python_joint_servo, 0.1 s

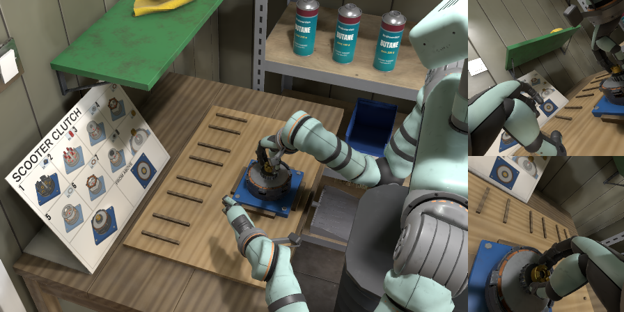R joints 18 -1 -22 122 28 -148 106, 413 -151 102, -1 0 -100, 80 -60 0, 31, tips 13 17 104, 20 61 105, 5 61 105. L joints 14 37 -36 122 25 -33 43, 430 52 116, 36 -54 -76, -72 36 -60, 33, tips 13 -8 92, 13 -70 92, 6 -37 62. Torso joints 277. Base. Camera 155 795 1043, 26 -69 -68, -94 -35 0
right.servo_j([0.310, -0.022, -0.384, 2.132, 0.488, -2.576, 1.849])
right.gripper.move(0.031)
right.move_thumb(0.013, 0.017, 0.104)
right.move_index(0.020, 0.061, 0.105)
right.move_middle(0.005, 0.061, 0.105)
left.servo_j([0.242, 0.640, -0.623, 2.132, 0.435, -0.582, 0.749])
left.gripper.move(0.033)
left.move_thumb(0.013, -0.008, 0.092)
left.move_index(0.013, -0.070, 0.092)
left.move_middle(0.006, -0.037, 0.062)
torso.move(0.277)
base.move(0.000, 0.000, 0.000)

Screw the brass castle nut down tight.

right.servo_j([0.308, 0.011, -0.390, 2.152, 0.523, -2.552, 1.806])
right.move_thumb(0.012, 0.017, 0.104)
left.servo_j([0.242, 0.639, -0.623, 2.132, 0.435, -0.583, 0.749])
left.move_thumb(0.013, -0.007, 0.092)
